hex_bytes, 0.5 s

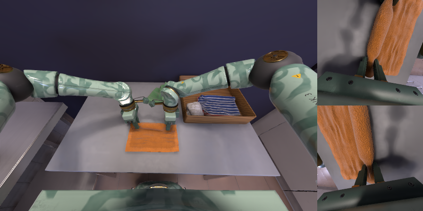R 49 512 260, -3 97 -25, 1 25 97, 18. L -114 513 268, 20 95 -25, 0 -25 -97, 20. Base. Head 0 52. Camera 1338, 0 79 62, 100 0 0

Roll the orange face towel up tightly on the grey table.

8007497EF39B8057DAD5E7FC8BF7F1C437FD8F3D43800800800800800
